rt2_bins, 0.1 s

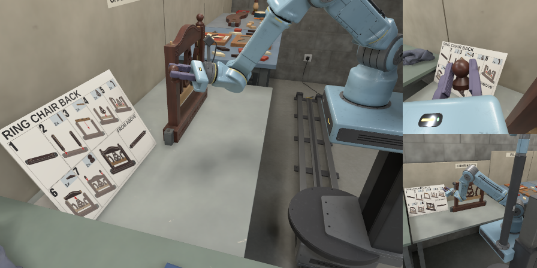R 664 322 312, 85 49 22, 44 -87 23, 29. Base. Camera 386 1045 573, 22 -82 -53, -96 -27 1

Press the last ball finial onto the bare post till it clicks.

0 131 114 140 138 118 114 252 128 128 128
